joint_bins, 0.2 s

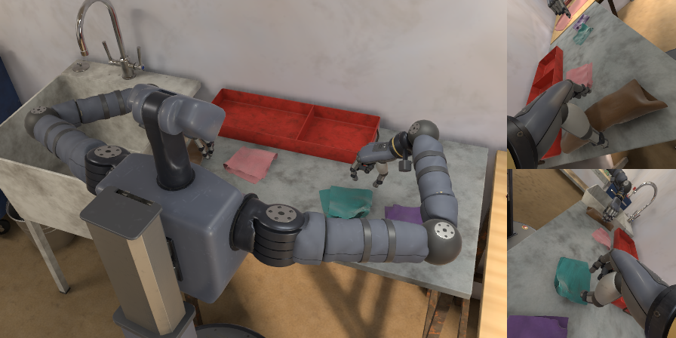R joints 73 64 -68 91 123 -82 -71, 486 -279 117, -1 10 -99, -10 99 10, 26, tips 15 18 125, 15 75 126, 7 43 74, -10 40 66, -21 39 59. L joints 73 77 -80 114 111 -58 -49, 429 271 59, -1 0 -100, -24 97 0, 96, tips 15 12 123, 21 -104 125, 4 -106 126, -13 -107 122, -28 -105 102. Torso joints 606. Base. Camera -539 -555 1141, 62 38 -68, 48 -88 -6

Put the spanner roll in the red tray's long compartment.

128 128 128 128 128 128 128 69 128 128 128 128 128 128 128 128 128 128 128 128 128 128 128 122 127 126 127 125 134 126 255 128 128 128 128 128 128 128 128 128 128 128 128 128 128 128 128 128 128 128
